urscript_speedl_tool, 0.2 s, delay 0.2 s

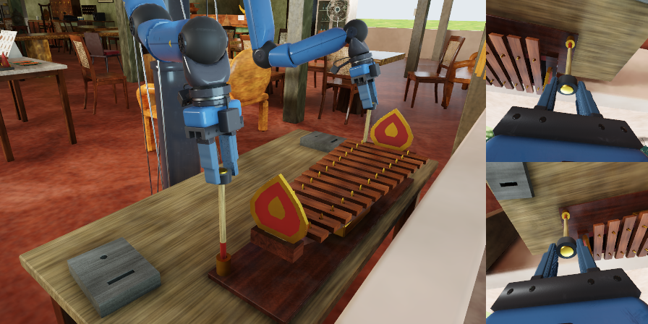R -36 265 567, 12 99 -10, 64 0 76, 37. L 408 266 1097, 28 93 -23, 64 0 76, 37. Base. Camera 503, 0 40 92, 100 -1 0

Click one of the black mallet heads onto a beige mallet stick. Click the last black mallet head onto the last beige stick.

speedl(in_tool([-0.006, 0.001, -0.032, 0.00, 0.00, 0.00]), a=5) # right
rq_move(181) # right
speedl(in_tool([-0.011, 0.001, -0.030, 0.00, 0.00, 0.00]), a=5) # left
rq_move(255) # left
set_base([0.000, 0.000, 0.00])
